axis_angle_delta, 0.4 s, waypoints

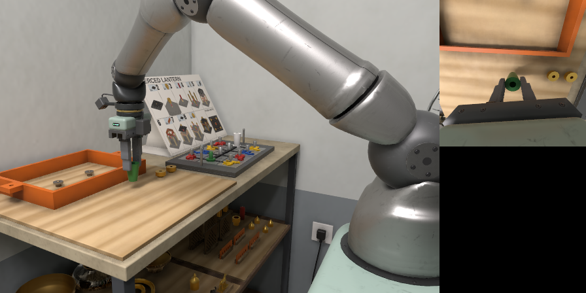R 640 -82 76, 0 1 -100, 14 -99 -1, 32. Base. Camera 52 559 328, 46 -86 -24, -88 -47 1

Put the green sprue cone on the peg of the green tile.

position: -1.3 -7.4 5.6; rotation: 0.17 -0.09 -0.98 0.2; gripper: 2.2
base: 0.0 0.0 0.0
